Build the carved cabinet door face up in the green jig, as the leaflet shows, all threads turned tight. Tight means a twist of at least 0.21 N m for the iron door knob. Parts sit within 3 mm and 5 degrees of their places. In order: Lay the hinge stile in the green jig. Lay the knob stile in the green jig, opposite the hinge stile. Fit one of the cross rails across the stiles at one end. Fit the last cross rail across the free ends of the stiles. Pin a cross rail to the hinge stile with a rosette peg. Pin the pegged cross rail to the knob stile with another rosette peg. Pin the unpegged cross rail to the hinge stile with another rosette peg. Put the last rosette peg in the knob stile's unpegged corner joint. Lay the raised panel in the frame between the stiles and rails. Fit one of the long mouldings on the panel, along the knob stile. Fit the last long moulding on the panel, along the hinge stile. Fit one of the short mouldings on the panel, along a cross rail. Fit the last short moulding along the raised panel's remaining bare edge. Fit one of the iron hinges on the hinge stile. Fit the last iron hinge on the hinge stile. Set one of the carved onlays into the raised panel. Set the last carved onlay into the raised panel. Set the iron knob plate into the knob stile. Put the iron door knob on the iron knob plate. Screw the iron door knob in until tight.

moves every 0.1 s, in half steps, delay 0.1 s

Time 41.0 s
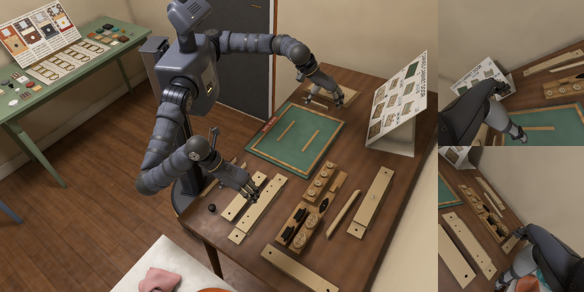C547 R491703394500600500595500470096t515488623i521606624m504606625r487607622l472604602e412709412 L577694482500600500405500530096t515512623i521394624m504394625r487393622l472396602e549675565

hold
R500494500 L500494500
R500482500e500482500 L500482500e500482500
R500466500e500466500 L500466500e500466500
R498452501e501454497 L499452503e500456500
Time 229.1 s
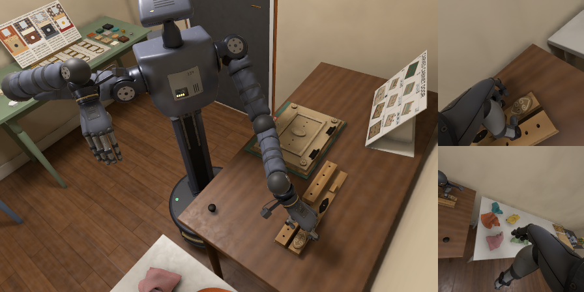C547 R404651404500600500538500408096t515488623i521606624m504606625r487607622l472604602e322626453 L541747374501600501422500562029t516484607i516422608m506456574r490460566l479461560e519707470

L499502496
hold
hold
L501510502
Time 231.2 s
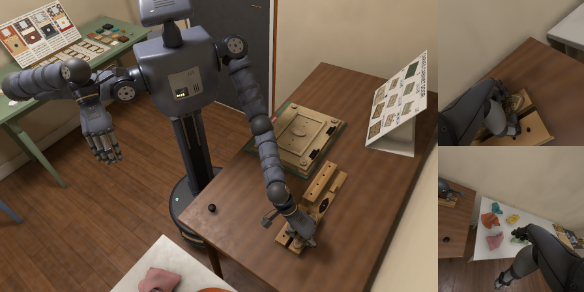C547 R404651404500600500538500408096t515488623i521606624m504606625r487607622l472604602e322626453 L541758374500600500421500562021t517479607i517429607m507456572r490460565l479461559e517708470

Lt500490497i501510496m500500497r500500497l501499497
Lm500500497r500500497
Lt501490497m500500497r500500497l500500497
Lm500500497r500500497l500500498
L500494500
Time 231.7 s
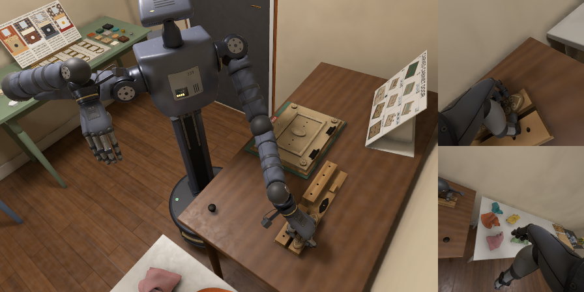C547 R404651404500600500538500408096t515488623i521606624m504606625r487607622l472604602e322626453 L541758374500600500421500562021t516479607i517429608m507456568r490460561l479461555e517708470

L500486500m500500497r500499497l500499498
L501476502
L500472506t501490497i502509498m500500497l500499498
L503472518
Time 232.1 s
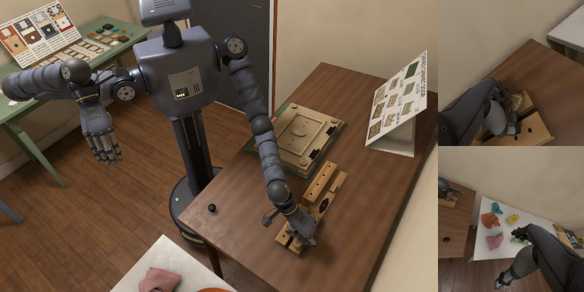C547 R404651404500600500538500408096t515488623i521606624m504606625r487607622l472604602e322626453 L541755374500600500421501562019t517478606i517430607m507456565r490459558l479460552e518708471

L509468539i501509498m500499498r500499499l500499499
L515472561
L519478574e546536563
L520486584i502510496r499499499e556530572
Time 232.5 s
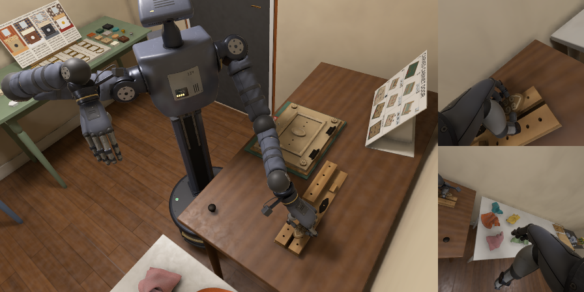C547 R404651404500600500538500408096t515488623i521606624m504606625r487607622l472604602e322626453 L543749383501600500421501562019t517477606i517430608m507455563r490458557l478459551e524715481

L521494593e550532577
L521498597e539534583
L522496601
L524494605
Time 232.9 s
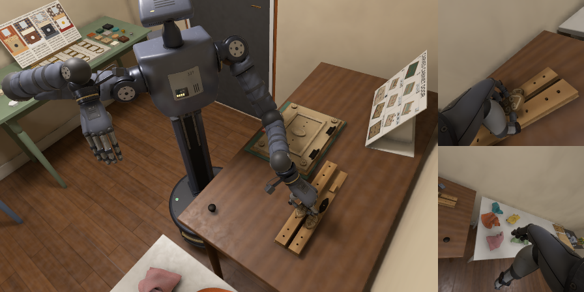C547 R404651404500600500538500408096t515488623i521606624m504606625r487607622l472604602e322626453 L548747403501600499421501562019t517477606i517430608m507455563r490458556l478459551e533722499

L525494606
L525496606
L524496605
L525496602
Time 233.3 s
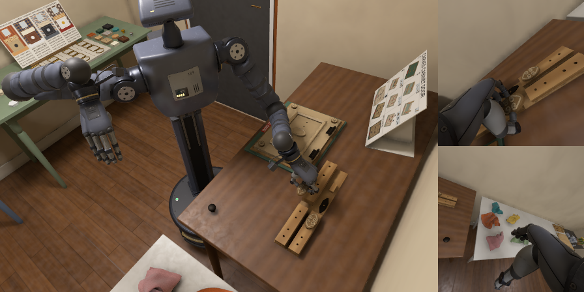C547 R404650404500600500538500408096t515488623i521606624m504606625r487607622l472604602e322626453 L553746425501600499422501562019t517477606i517430608m507455563r490458556l478459551e539725519

L524494598
L520496583e520486584
L513498561
L509498535
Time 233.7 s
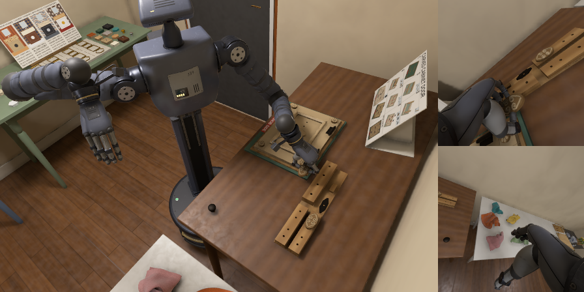C547 R404650405500600500538500408096t515488623i521606624m504606625r487607622l472604602e322626453 L557744444501600499422501562019t517477606i517430608m507455563r490458556l478459551e543723537

L503498514
L501500502
hold
hold
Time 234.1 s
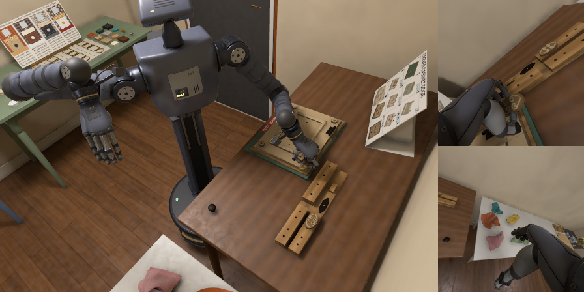C547 R404651404500600500538500408096t515488623i521606624m504606625r487607622l472604602e322626453 L558744447500600500422500562019t517477606i517430608m507455563r490458556l478459551e543723539

R501496502 L500496500
R500486500e500486500 L500486500e500486500
R500470500e500470500 L500472500e500468500
R500456500e500458500 L500458500e500458500
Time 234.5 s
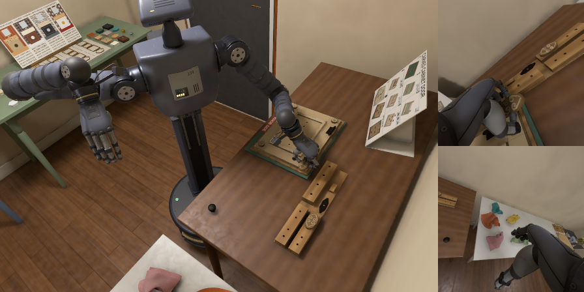C547 R404648404500600500538500408096t515488623i521606624m504606625r487607622l472604602e322622453 L558742447500600500421500562019t517477606i517430608m507455563r490458556l478459551e543719539

R501448502e503452501 L499448503e503456497
R500450500e501454502 L501450502e503458497
R500458500e500458500 L500456500e501460497
R500462500e500460500 L500462500e499460498
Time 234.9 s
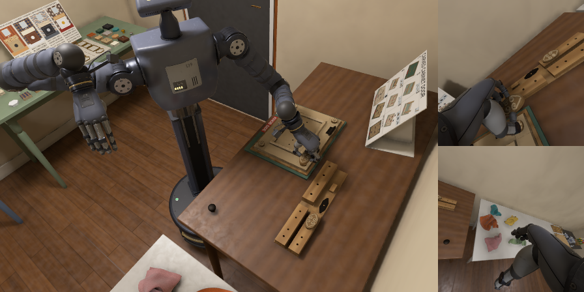C547 R404638404500600500538500408096t515488623i521606624m504606625r487607622l472604602e322613454 L558732447500600500421500562019t517477606i517430608m507455563r490458556l478459551e544711538

R500462500e500460500 L500462500e500460500
R500460500e500460500 L500460500e500460500
R501460502e500460500 L500460500e499460498
R501460502e500460500 L500460500e499460498
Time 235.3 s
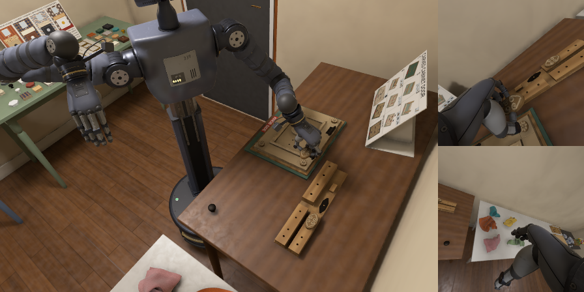C547 R404629404500600500538500408096t515488623i521606624m504606625r487607622l472604602e322604454 L558723447500600500421500562019t517477606i517430608m507455563r490458556l478459551e544702538

R500462500e500462500 L500462500e500460500
R500472500e497468499 L500472500e497462503
R500488500e497482497 L500486500e495474504
Le497490503
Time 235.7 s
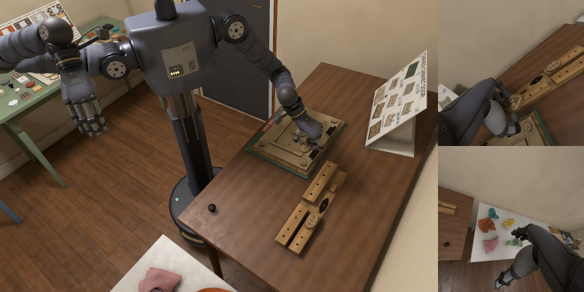C547 R404623405500600500538500408096t515488623i521606624m504606625r487607622l472604602e322598453 L558717447500600500421500562019t517477606i517430608m507455563r490458556l478459551e543695539

hold
R500498500
hold
L501500502
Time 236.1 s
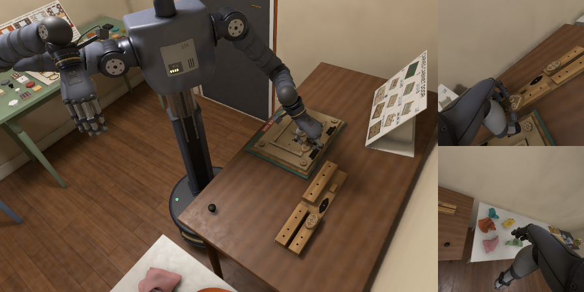C547 R404623404500600500538500408096t515488623i521606624m504606625r487607622l472604602e322598453 L558717447500600500421500562019t517477606i517430608m507455563r490458556l478459551e543695539

L509506512
L519514527
L536524548
L548534567
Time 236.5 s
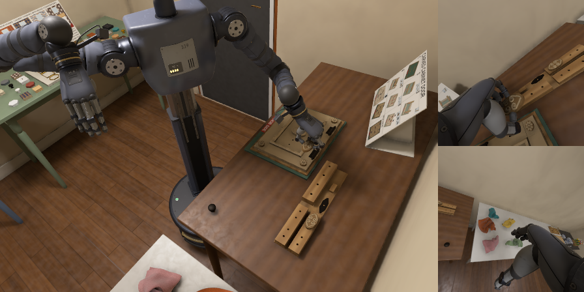C547 R404623404500600500538500408096t515488623i521606624m504606625r487607622l472604602e322598453 L560719451500600500422500562019t517477606i517430608m507455563r490458556l478459551e543693546

L555542579
L553544586
L548544591
R497500499 L543544593
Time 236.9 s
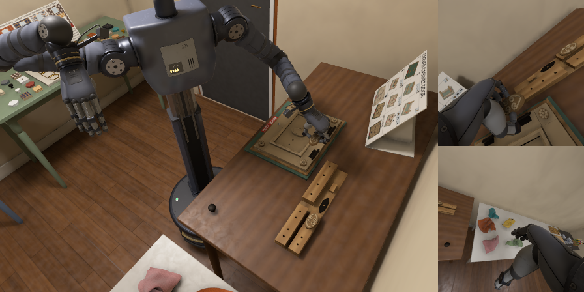C547 R404623405500600500538500408096t515488623i521606624m504606625r487607622l472604602e322598453 L572728468500600500422500562019t517477606i517430608m507455563r490458556l478459551e542686566

L535542596
L526540599
L512540603
L501538605e451462573
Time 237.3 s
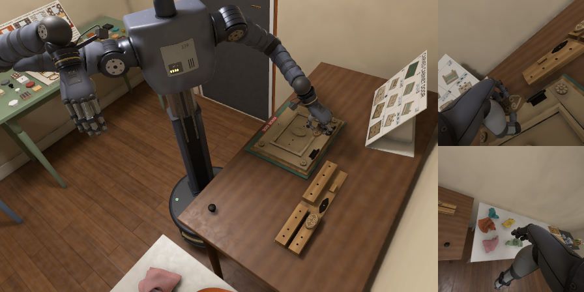C547 R404623404500600500538500408096t515488623i521606624m504606625r487607622l472604602e322598453 L579736488500600500422500562019t517477606i517430608m507455563r490458556l478459551e535678583

L488534606e446460571
L480534602e441462562
L478540592e442470549
L479548579e451480534
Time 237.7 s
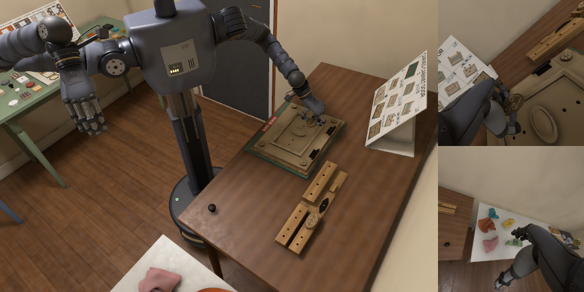C547 R404623405500600500538500408096t515488623i521606624m504606625r487607622l472604602e322598453 L576744510500600500422500562019t517477606i517430608m507455563r490458556l478459551e523670596

L488544552
L494536524
L498520507t500492498r500499500
hold
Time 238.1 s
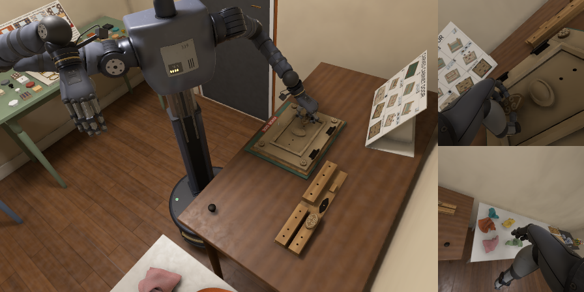C547 R404623405500600500538500408096t515488623i521606624m504606625r487607622l472604602e322598453 L574753520500600500421500562019t517477606i517430608m507455563r490458556l478459551e518670598

R500500500
hold
L499500498
L501502497498500501500
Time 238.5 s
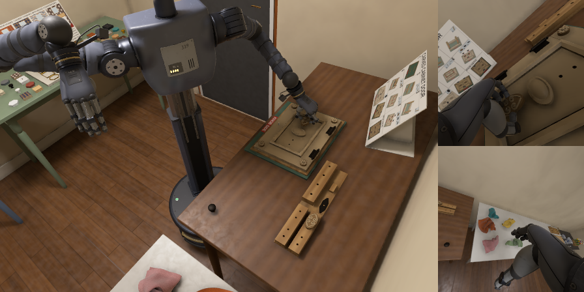C547 R404623404500600500538500408096t515488623i521606624m504606625r487607622l472604602e322598453 L574753520500600500421500562019t517477606i517430608m507455563r490457556l478459551e518670598

L502506499496500501500
L500506500494500502500
L500508500
L500506500496500501500
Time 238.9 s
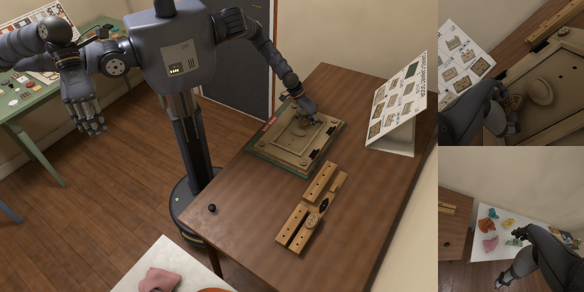C547 R404623404500600500538500408096t515488623i521606624m504606625r487607622l472604602e322598453 L574754520499600497421501562019t517477606i517430608m507455563r490457556l478459551e518670598

L499506498
L500506500
L500508500
L500508500
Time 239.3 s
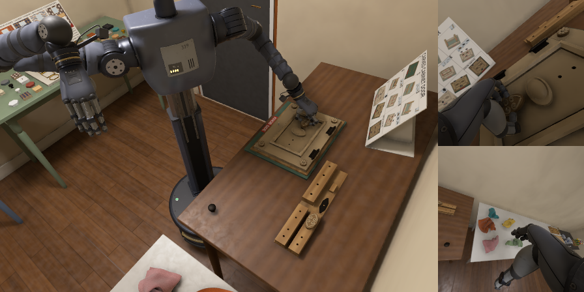C547 R404623404500600500538500408096t515488623i521606624m504606625r487607622l472604602e322598453 L574755519499600496422501562019t517477606i517430608m507455563r490457556l478459551e518671598

L500508500
L500506500
L500500500
hold
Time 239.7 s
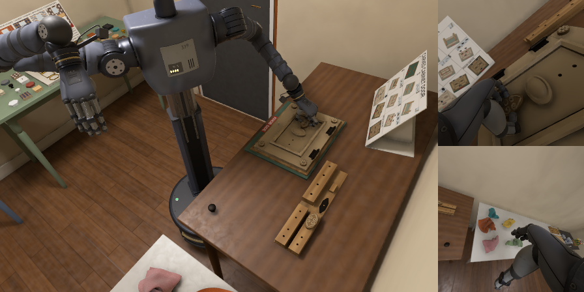C547 R404623405500600500538500408096t515488623i521606624m504606625r487607622l472604602e322598453 L574757519499600496421502562019t517477606i517430608m507455563r490457556l478459551e518671597

hold
hold
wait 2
Lt501492498
Lt501496499i501505498
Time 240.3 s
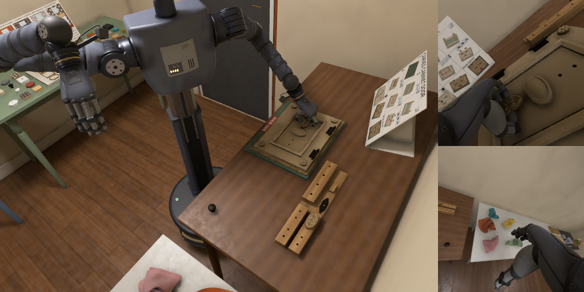C547 R404623404500600500538500408096t515488623i521606624m504606625r487607622l472604602e322598453 L574756519499600496421501562019t517477606i517430608m507455563r490457556l478459551e518671597

L500498500t500501500i500500501
Lt500502500i500499500
Lt499503500i499498500
Lt498504500i500496499
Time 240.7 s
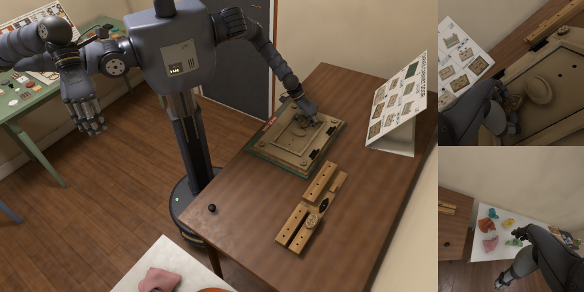C547 R404623404500600500538500408096t515488623i521606624m504606625r487607622l472604602e322598453 L574756519499600496421501562023t517479607i517428608m507455563r490457556l478459551e518671597

Lt498504500i499495499m500501503r500501502l500501501
Lt500502500m500501506r500502504l501503503
Lr500503504l501502505
Lm500500506r500501506
